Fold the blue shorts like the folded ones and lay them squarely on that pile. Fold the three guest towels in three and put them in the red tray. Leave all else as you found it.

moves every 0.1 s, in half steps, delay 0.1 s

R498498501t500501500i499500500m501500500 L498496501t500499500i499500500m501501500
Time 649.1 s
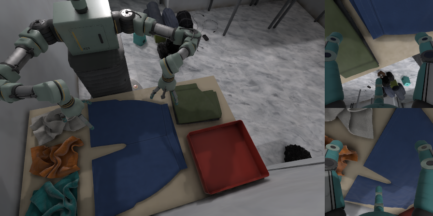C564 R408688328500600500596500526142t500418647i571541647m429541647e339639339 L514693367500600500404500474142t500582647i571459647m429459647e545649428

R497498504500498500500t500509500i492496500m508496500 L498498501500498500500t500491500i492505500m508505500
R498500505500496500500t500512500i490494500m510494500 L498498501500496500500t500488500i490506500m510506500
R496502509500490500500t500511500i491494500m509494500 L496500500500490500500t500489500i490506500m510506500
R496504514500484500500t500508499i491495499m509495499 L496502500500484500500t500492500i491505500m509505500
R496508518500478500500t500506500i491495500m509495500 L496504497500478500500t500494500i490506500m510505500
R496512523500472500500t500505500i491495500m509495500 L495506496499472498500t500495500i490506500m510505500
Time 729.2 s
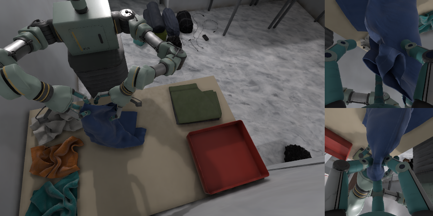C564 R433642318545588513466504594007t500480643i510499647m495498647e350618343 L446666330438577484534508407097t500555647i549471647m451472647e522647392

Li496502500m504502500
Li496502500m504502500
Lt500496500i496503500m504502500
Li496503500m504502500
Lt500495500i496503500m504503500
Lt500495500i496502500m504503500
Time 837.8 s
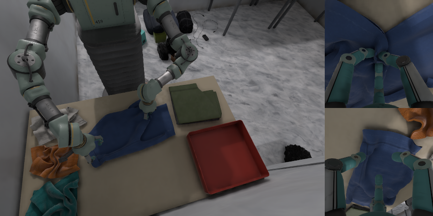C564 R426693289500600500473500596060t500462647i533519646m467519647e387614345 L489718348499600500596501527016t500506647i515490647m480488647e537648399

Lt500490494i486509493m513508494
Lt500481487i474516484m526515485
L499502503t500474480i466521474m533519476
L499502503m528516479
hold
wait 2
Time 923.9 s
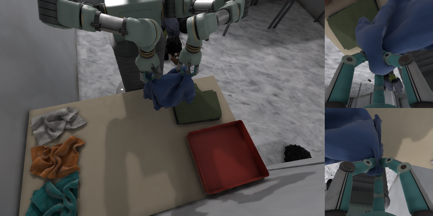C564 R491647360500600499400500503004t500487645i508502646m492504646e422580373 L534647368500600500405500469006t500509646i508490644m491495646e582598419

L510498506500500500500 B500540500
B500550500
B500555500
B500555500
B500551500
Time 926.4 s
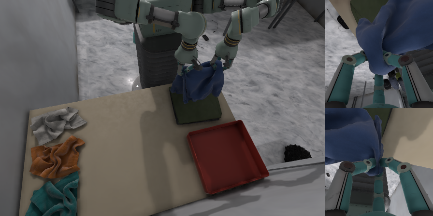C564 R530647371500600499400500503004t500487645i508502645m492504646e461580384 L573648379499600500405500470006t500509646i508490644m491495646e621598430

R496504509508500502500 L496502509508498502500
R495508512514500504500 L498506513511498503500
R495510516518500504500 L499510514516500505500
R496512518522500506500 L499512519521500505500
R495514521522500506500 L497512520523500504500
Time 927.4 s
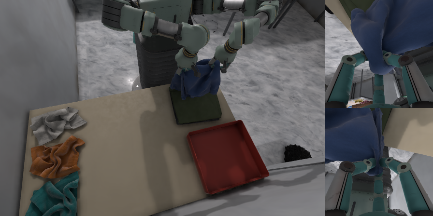C564 R530652378493597523400492503004t500487645i508502645m492503646e465586380 L573653386493597523405500470006t500509646i508490644m491495646e621601427

R495516521524500507500 L497514520523500505500
R495514521524500507500 L495514521523500505500
R496514518522500506500 L497512520521500505500
R496510518516500505500 L498510517515500503500
R496508514513500502500 L498508513513500502500
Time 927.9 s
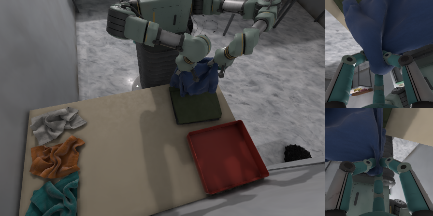C564 R530656382490592538401488502004t500487645i508502645m492503646e468592377 L573656390489592538404501471006t500509646i508490644m491495646e620604425

R496504509508500502500 L497504511
R496502505505500502500 Li477519480
hold
R495498503
hold
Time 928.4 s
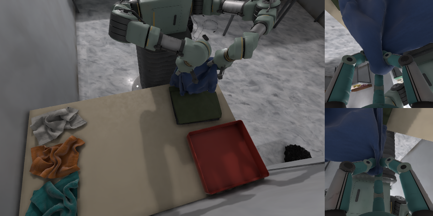C564 R530657384488589545401486501004t500487645i508502645m492503646e469594376 L573657392487589545404501471006t500509646i508490644m491495646e620605424

hold
hold
hold
hold
hold
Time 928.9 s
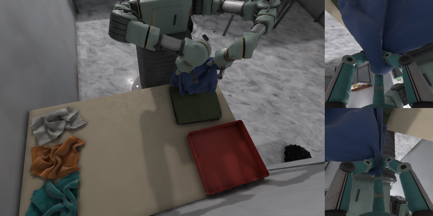C564 R530657384488588545401486501004t500487645i508502645m492503646e469594376 L573657392487589545404501471006t500509646i508490644m491495646e620605424

hold
hold
hold
hold
hold
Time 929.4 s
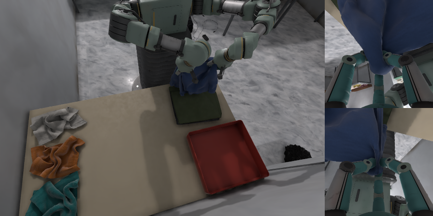C564 R530657384488588545401486501004t500487645i508502645m492503646e469594376 L573657392487589545404501471006t500509646i508490644m491495646e620605424

hold
R496500505 L497500506502500499500
R493504508 L496504509
R491510512503498501500 L493510513
R488516516 L491516516504498498500
R487524518505500502500 L490522519504498500500
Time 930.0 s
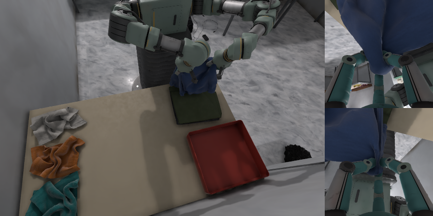C564 R529658385488588545401485501004t500487645i508502645m492503646e469595376 L572658393487588545404501471006t500509646i508490644m491495646e620606424

R487530518505500502500 L490530519504498500500
R491536512 L493536513504498500500
R493540504504498500500 L497538506
R495540496 L498540496504500500500
R498540488 L501538490502500499500
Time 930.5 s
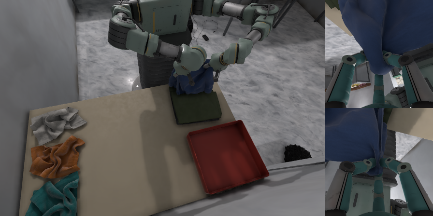C564 R528666388487587548401485500004t500487645i508502645m492503646e468599374 L571666396487587548405502470006t500509646i508490644m491495646e622611424

R500532479 L504532482
R502524474 L505522477
R503514469 L507512467
R505508463 L507508462
R507506458 L508506457
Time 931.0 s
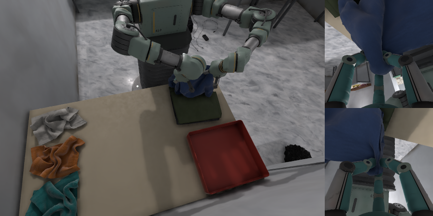C564 R529672382487586548401485500004t500487645i508502645m492503646e470604372 L572672390486586549405502470006t500509646i508490644m491495646e620615421

R506506456 L508506457
R506508456 L509508459
R505510459498500501500 L510510460499500498500
R506512460497500499500 L508512461496500497500
R505514463 L508512461
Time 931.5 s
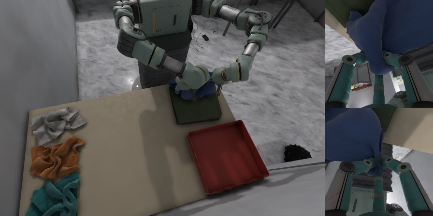C564 R531674373487586548401485500004t500487645i508502645m492503646e475607372 L574674381486586549405501470006t500509646i508490644m491495646e614615416

R504516461496500500500 L508514464496500497500
R503516464496498500500 L507514467496500497500
R503514469 L505514472
R501514477497498499500 L505512477
R499510485 L503510485
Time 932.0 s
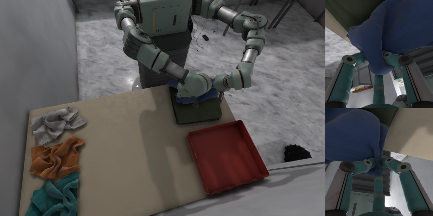C564 R533678364487588546401485500004t500487645i508502645m492503646e480611372 L577678372487588546404501470006t500509646i508490644m491495646e609616412

R497506490 L501506490
L500502496498498496500
hold
hold
hold
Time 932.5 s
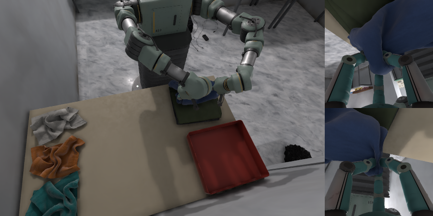C564 R534679362487588546401485501004t500487645i508502645m492503646e482612372 L577679370487588546405502470006t500509646i508490644m491495646e607617410

hold
R496498500
hold
R496500500 L499498503
R495502498499500498500 L500500500
R496506493 L500504496499500498500
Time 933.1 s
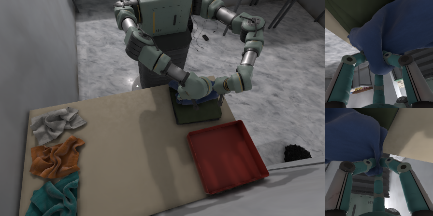C564 R534679362487588546401485501004t500487645i508502645m492503646e482612372 L577679370487588545405502470006t500509646i508490644m491495646e607617410

R498510488497500499500 L500508488
R500514479496500500500 L504514482496500497500
R501520477495500498500 L505520477494500497500
R501524472495500498500 L506524474494500497500
R500528470495500498500 L505526472494500497500
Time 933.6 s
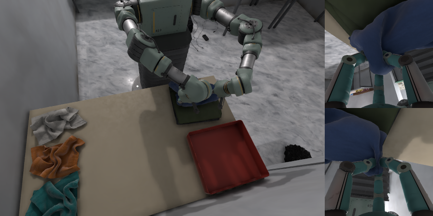C564 R534682358488589544401486501004t500487645i508502645m492503646e484615372 L578682366488589544405501470006t500509646i508490644m491495646e605619408

R500528470493500499500 L504526473494500497500
R501530472493498499500 L506528474494500497500
R502530474492498498500 L505530477494500497500
R502532474492498498500 L505530477491500496500
R500532475489500497500 L505532477490500494500
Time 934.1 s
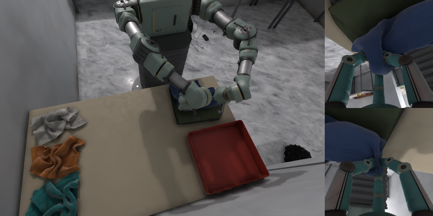C564 R536689351489591539401488502004t500487645i508502645m492503646e488620373 L579689359489591539404501470006t500509646i508490644m491495646e600623405

R501532477489500497500 L505532477488500495500
R499534478489500497500 L505534479488500495500
R500536479489500497500 L503534480488500495500
R499536482487500498500 L504536482488500495500
R498536483486500496500 L505534484488498495500
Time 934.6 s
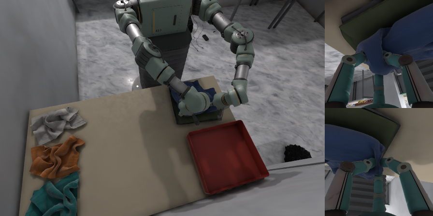C564 R537697345492594532401490503004t500487645i508502645m492503646e490626373 L581697353492594532404501471006t500509646i508490644m491495646e599628404

R497532486486498496500 L504532486488498495500
R496528489489498497500 L501528490489498497500
R496522493492500498500 L501522493491500496500
R495516496495500498500 L501516497494500497500
hold
